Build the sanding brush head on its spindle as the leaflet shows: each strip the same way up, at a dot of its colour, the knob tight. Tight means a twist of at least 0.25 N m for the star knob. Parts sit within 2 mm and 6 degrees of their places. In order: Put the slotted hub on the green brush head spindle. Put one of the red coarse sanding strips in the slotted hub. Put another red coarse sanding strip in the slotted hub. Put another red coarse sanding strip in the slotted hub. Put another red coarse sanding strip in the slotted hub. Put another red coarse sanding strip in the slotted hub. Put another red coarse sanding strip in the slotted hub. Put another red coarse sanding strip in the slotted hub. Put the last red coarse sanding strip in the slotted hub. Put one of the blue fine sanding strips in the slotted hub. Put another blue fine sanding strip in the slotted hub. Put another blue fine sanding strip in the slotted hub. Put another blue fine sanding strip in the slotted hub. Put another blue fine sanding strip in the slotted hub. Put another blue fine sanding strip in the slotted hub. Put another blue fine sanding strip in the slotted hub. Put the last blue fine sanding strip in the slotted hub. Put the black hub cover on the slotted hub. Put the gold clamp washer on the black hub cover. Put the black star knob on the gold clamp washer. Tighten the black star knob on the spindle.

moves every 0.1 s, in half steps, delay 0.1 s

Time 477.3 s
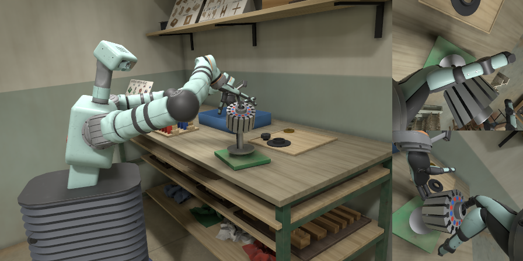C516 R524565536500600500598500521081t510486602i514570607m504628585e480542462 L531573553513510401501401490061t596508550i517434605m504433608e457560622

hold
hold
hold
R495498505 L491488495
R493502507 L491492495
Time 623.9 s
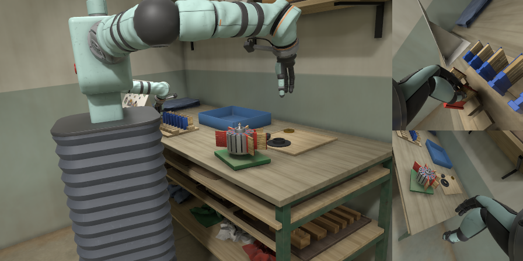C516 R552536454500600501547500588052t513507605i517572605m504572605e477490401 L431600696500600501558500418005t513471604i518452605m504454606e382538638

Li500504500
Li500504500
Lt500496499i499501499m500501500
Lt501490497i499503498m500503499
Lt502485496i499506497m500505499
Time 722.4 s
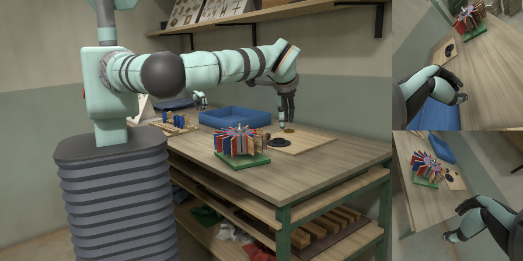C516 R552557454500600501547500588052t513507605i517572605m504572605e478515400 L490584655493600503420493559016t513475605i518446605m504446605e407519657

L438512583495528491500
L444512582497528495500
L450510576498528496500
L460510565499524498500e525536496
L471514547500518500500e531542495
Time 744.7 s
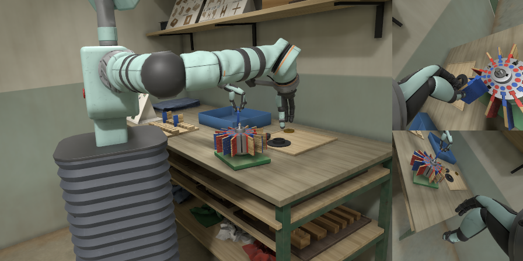C516 R552557454500600501547500588052t513507605i517572605m504572605e477514400 L533570569500600500400500506002t512468604i517454606m503453605e463538628

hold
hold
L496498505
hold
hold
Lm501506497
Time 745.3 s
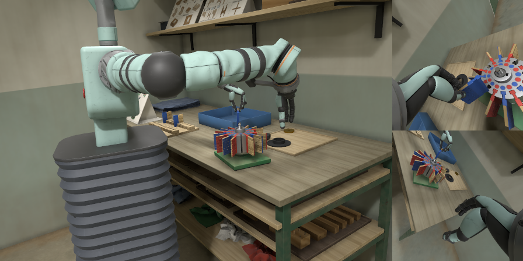C516 R552557454500600501547500588052t513507605i517572605m504572605e477515400 L533571569500600500400500506002t512468604i517454606m503453605e462538628

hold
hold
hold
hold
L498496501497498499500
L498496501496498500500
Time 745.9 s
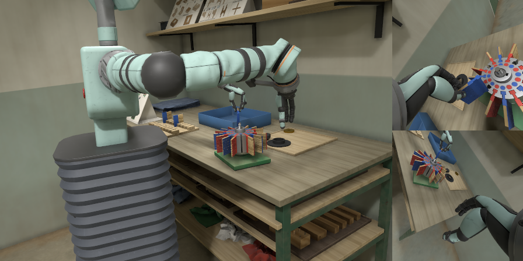C516 R552557454500600501547500588052t513507605i517572605m504572605e477515400 L533571569500600499400500505002t512468604i517454606m504453604e462538628

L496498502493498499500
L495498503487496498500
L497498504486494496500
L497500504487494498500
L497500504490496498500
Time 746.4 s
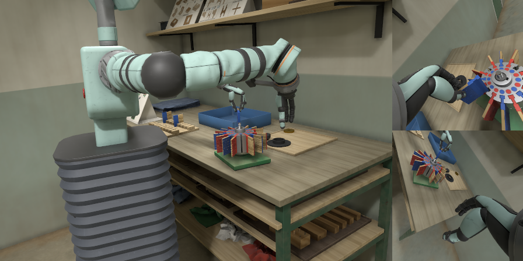C516 R552557454500600501547500588052t513507605i517572605m504572605e477515400 L533571569502599489400502501002t512468604i517454606m504453604e460540630

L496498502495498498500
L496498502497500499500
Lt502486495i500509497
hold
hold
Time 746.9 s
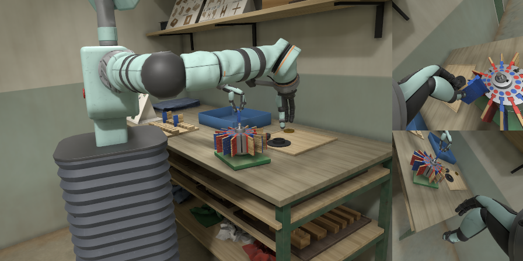C516 R552557454500600501547500588052t513507605i517572605m504572605e477515400 L533571569503599486400503500002t512468604i517454606m504453604e459541630

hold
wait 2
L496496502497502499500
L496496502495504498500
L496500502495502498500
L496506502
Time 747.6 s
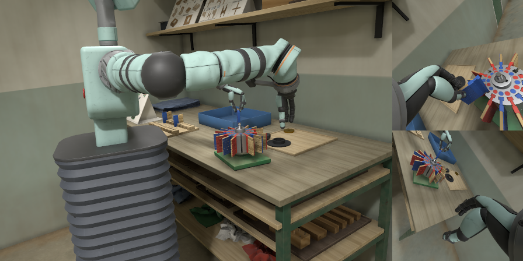C516 R552557454500600501547500588052t513507605i517572605m504572605e477515400 L533571569503599484400503502002t512469604i518454606m504453604e458541631

L496508502
L498510501
L498510501
L498508501
hold
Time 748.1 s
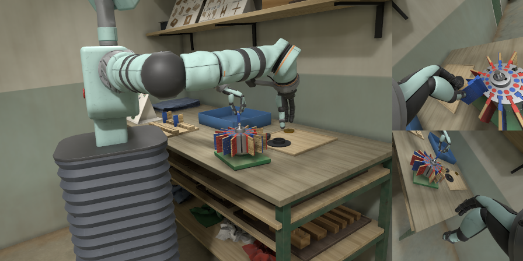C516 R552557454500600501547500588052t513507605i517572605m504572605e477515400 L533574569503598483400504502002t512469604i518454606m504453604e457544631

L496498502
L496498502
hold
hold
L496506502
L496516502
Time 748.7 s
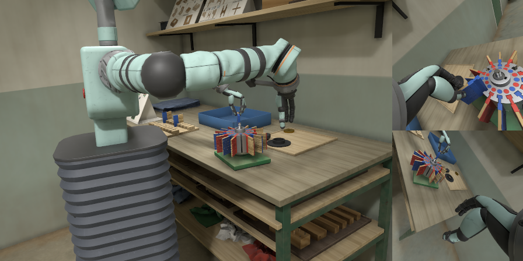C516 R552557454500600501547500588052t513507605i517572605m504572605e477515400 L533575569503598483400504502002t512469604i518454606m504453604e457544631

L498528501
L498538501
L496544502
L496544502
L497532499
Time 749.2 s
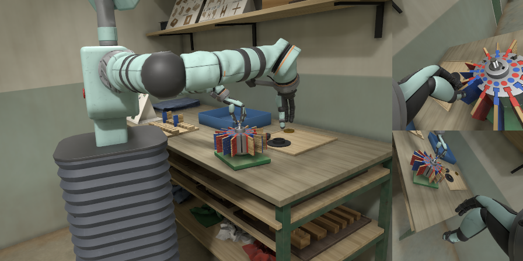C516 R552557454500600501547500588052t513507605i517572605m504572605e477515400 L533587570503598483400503502002t512469604i518454606m504453604e454550629

L497520499
L496508502
hold
hold
hold
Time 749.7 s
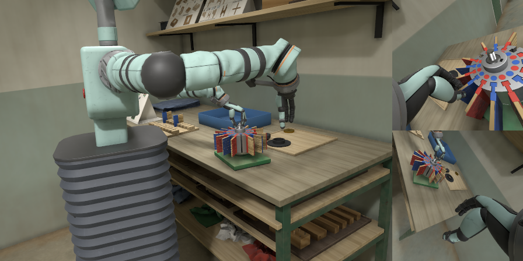C516 R552557454500600501547500588052t513507605i517572605m504572605e477515400 L533590570503598483400504502002t512469604i518454606m504453604e453552628

L496494500t501493498i500505499m500503499
L494490501t499500500i500501500m500501500
L496484500t500501500i500499500m500499500
L500476500t500501500i500498500m500498500
L499454503t500502500m500497500
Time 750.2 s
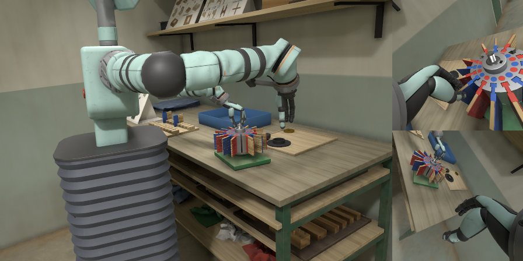C516 R552557454500600501547500588052t513507605i517572605m504572605e477515400 L533587569503598483400504502006t512471605i518452606m504452605e454551629

L493436513502502499500t500502500i500497500m500497500
L477450542504510500500t501505500i500494499m500495500
L461472571509516500500t501503500m500497500
L450492585512518501500i500496499m500498500
L447502592512518501500
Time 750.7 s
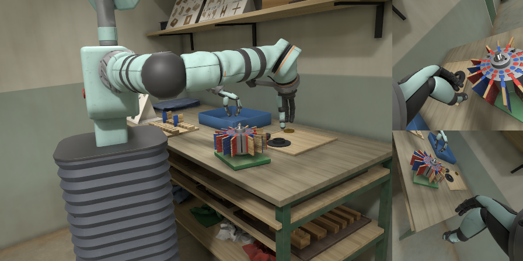C516 R552557454500600501547500588052t513507605i517572605m504572605e477515400 L525577583502599489401504512015t513474605i518447605m504447605e446542640

L447506592513518500500
L449508591512520498500
L449508591512520498500
L449506591512518498500m500499501
L449508591512518498500
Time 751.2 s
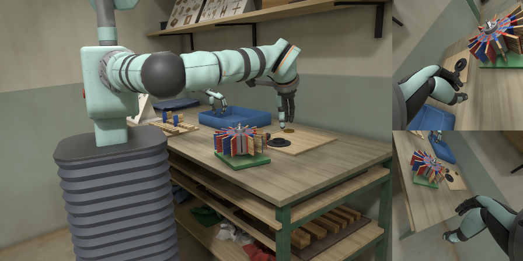C516 R552557454500600501547500588052t513507605i517572605m504572605e477515400 L512580606503600500404503528015t513474605i518446605m504447605e428536651

L449508591512520498500
L449506591512520496500
L449506591512520496500
L448508589512520496500
L448508589512518493500
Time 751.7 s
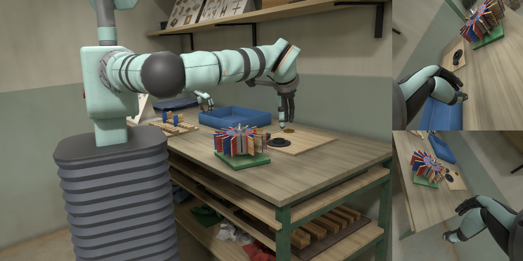C516 R552557454500600501547500588052t513507605i517572605m504572605e478515400 L497583634508599510412502548016t513475605i518446605m504446606e405521657

L449508591512518493500
L447508592512520496500
L446508590511522494500
L448508589511520492500
L448506589511520492500
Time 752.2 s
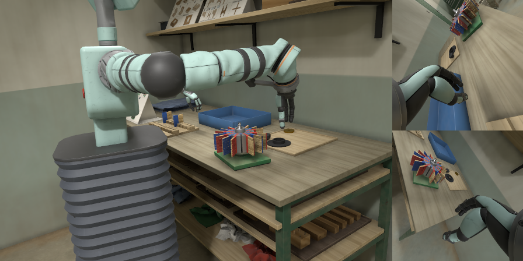C516 R552557454500600501547500588052t513507605i517572605m504572605e478515400 L484585657516597517421502562016t513475605i518446605m504446606e394516656

L446508590512520493500
L448508589511520492500
L449506588510520493500e482552492
L449506588510520493500e490564490
L451510583510518493500e504562491
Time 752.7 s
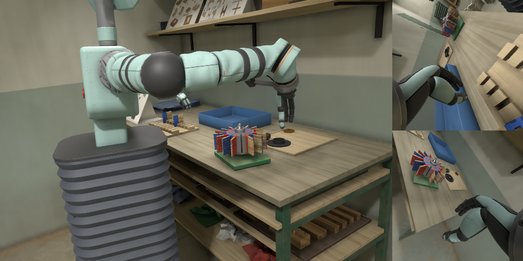C516 R552557454500600501547500588052t513507605i517572605m504572605e478515400 L470587682528594522435501576016t513475605i518446605m504446606e387523654

L460512569508514494500e516556492
L470514550506510494500e522542495
L483518527504506498500
L494518510
L498510501503502501500
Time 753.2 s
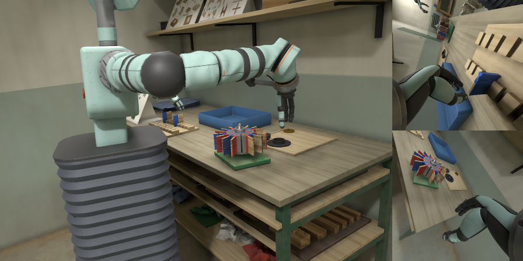C516 R552557454500600500547500588052t513507605i517572605m504572605e478515400 L461592697535591523443501582016t513475605i518446605m504446606e391536652

hold
hold
hold
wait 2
L501496497
hold
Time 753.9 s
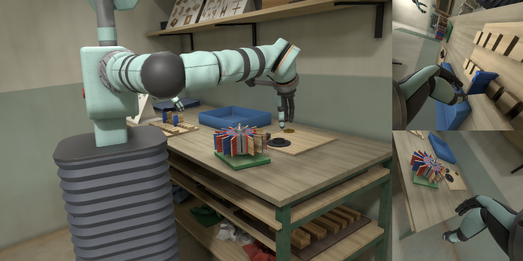C516 R552557454500600500547500588052t513507605i517572605m504572605e478515400 L462593697535591524443500582016t513475605i518446605m504446606e391537652

hold
hold
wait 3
L499504498
L499512498
L497520499
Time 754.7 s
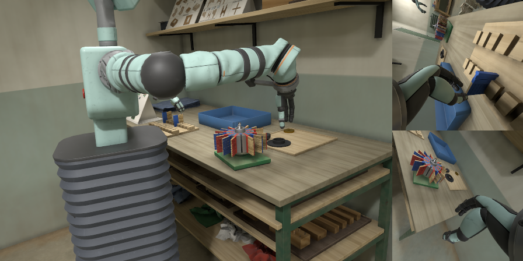C516 R552557454500600500547500588052t513507605i517572605m504572605e478515400 L462594697535591523443500582016t513475605i518446605m504446606e392538652

L497524499
L499520498
L499514498
L497506499
L497500499
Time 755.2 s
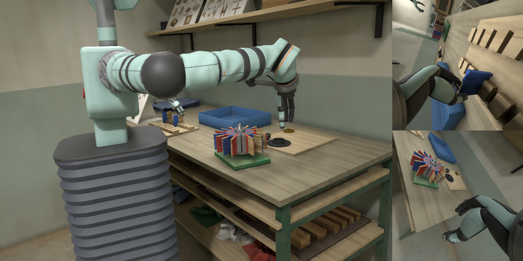C516 R552557454500600500547500588052t513507605i517572605m504572605e478515400 L462600697535591523444500583016t513475605i518446605m504446606e394541651

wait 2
Lt500496500i500502500m500504500
Lt500494500i500505500m500506500
Lm500506499
Lt500494499i500505500m500506499
Lt500494500i500505500m500506500
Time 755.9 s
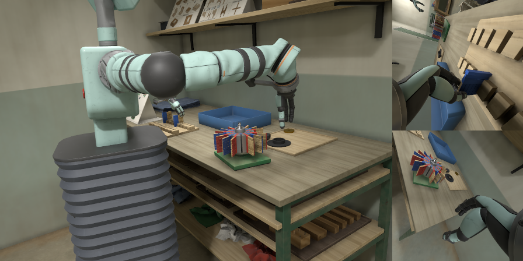C516 R552557454500600500547500588052t513507605i517572605m504572605e478515400 L462600697535591524443500582007t513470605i518450605m504451606e394541651

Lt500499500i500505500m499500500
Lt500497499i500502499m500501499
Lt501491496i499504498m500502498
Lt501485495i499506497m500505498
Lt501485494i499508497m500505498
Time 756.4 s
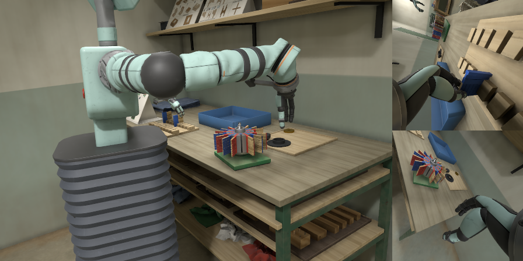C516 R552557454500600500547500588052t513507605i517572605m504572605e478515400 L462600697535591524443500582004t513469605i518453605m504453605e394541651

L499494498
L499486498i500509497m501506497
L499474498t501487495
L499452498
L500430496
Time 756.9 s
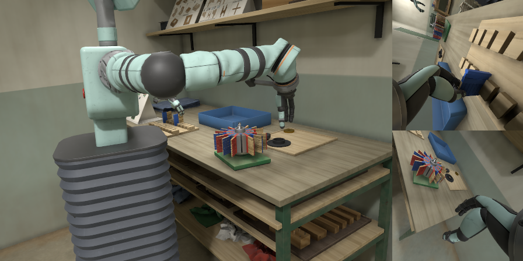C516 R552557454500600500547500588052t513507605i517572605m504572605e478515400 L462597697535591524443500583002t513468604i518453605m504453605e393540652

L506418486500502500500e480470506
L514414470500504500500e480468506
L527428449499506498500e483464507
L539448432499508498500
L545470422500510500500
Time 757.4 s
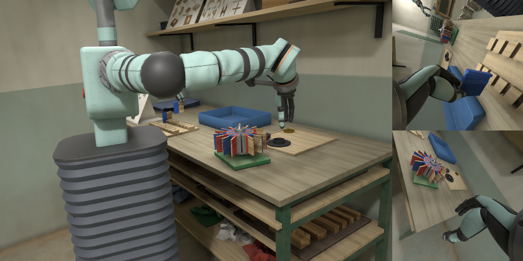C516 R551557454500600500547500588052t513507605i517572605m504572605e478515400 L466577690535591523446500584002t513468604i518453605m504453605e387530653

L548486416498512501500
L549490413497512499500
L551490412499512498500
L551494412499512498500
L551492412499512498500
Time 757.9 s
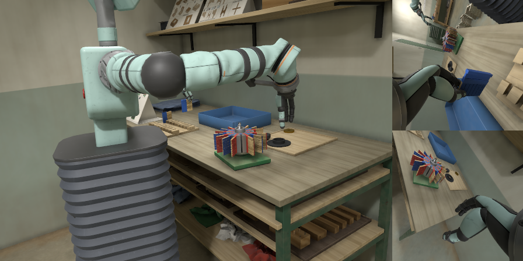C516 R552557454500600500547500588052t513507605i517572605m504572605e478515400 L480573667537591519454500589002t513468604i518453605m504453605e388528654

L552492411499512498500e537504505
L551492409499512498500e548512504
L551492409497512499500e551518502
L552492411497510499500e556520499
L551492412499510498500
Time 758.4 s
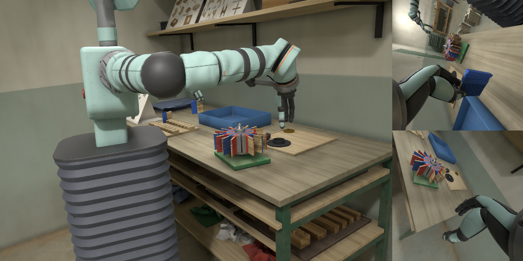C516 R552557454500600500547500588052t513507605i517572605m504572605e478515400 L496571641539591515465500594002t513468604i518453605m504453605e402532655

L551492412499512498500
L551492412500512500500
L551492412500512500500
L551492412499512498500
L551490412499510498500
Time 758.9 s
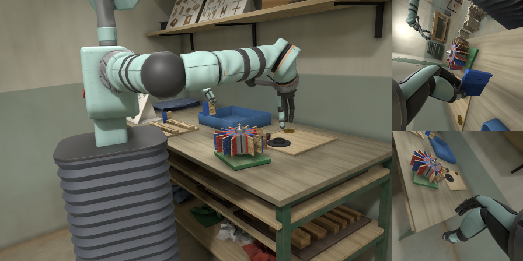C516 R552557454500600500547500588052t513507605i517572605m504572605e478515400 L511570616540591510475500597002t513468604i518453605m504453605e422538652

L549490413499510498500
L549492413499512498500
L549492413499512498500
L549490413500510500500
L550490415500510500500
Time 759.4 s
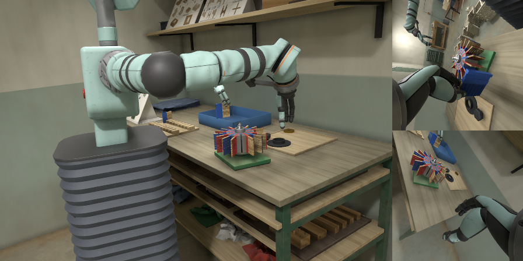C516 R552557454500600500547500588052t513507605i517572605m504572605e478515400 L526568592542591506486500599002t513468604i518453605m504453605e445541642

L550492415499510498500
L550492415499510498500
L548490416499512498500
L548490416499512498500
L548490416499510498500t502487495i499509496
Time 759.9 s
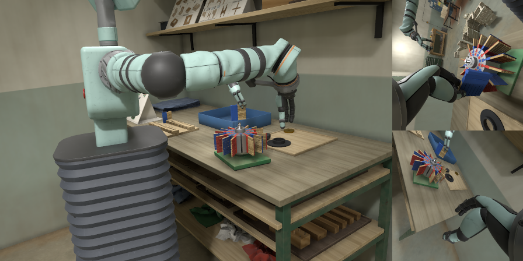C516 R552557454500600500547500588052t513507605i517572605m504572605e477515400 L540567569542591502495500600002t513468604i518453605m504453605e461540628

L545492422499508498500
L541494428499508498500
L532502445499508498500
L522512461
L512516480499502498500
